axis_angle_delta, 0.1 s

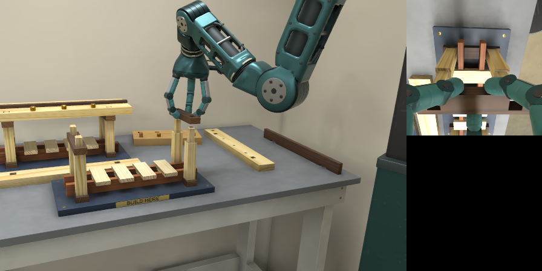R 442 17 193, -1 8 -100, -64 77 7, 32, tips 0 -22 151, 19 11 151, -25 14 153. Base. Camera -241 720 425, 64 -72 -28, -74 -67 5

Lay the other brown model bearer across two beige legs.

position: 0.0 0.0 -0.2; rotation: 0.98 -0.18 0.08 0.1; gripper: 1.7; thumb: -0.1 0.3 -0.2; index: -0.7 0.2 -0.2; middle: 1.5 -0.9 -0.7
base: 0.0 0.0 0.0
